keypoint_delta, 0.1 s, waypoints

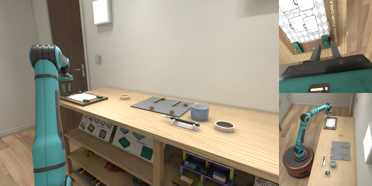R -607 271 1277, 0 100 0, -62 0 -79, 32. Base. Camera 1180, 0 23 97, 100 2 0

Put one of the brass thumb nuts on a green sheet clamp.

R589491457495501504505501497 B500500500
